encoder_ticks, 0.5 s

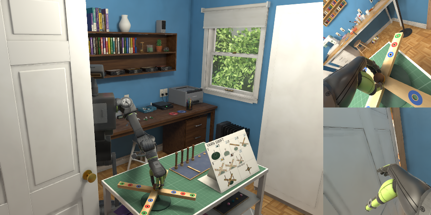R joints 68 78 -9 139 -111 87 -74, 392 -283 535, 70 51 -50, 69 -66 29, 96, tips 15 -12 123, 21 106 124, 4 106 125, -13 107 122, -28 104 102. L joints 42 18 -12 75 7 -82 27, 635 306 100, -1 -1 -100, -93 -37 1, 25, tips 15 -25 124, 25 -64 125, 6 -66 125, -10 -40 63, -21 -39 56. Torso joints 460. Base. Camera 1803 33 886, -93 24 -27, 25 97 1
2819,2933,1950,3627,782,3039,1205,96,15,-12,123,21,106,124,4,106,125,-13,107,122,-28,104,102,2530,2251,1909,2904,2129,1119,2351,25,15,-25,124,25,-64,125,6,-66,125,-10,-40,63,-21,-39,56,460,0,0,2048

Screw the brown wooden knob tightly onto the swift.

2819,2933,1950,3627,783,3040,1206,96,15,-12,123,21,106,124,4,106,125,-13,107,122,-28,104,102,2527,2261,1911,2909,2155,1131,2314,10,19,-63,108,21,-45,118,5,-45,116,-10,-41,57,-21,-41,52,460,0,0,2048
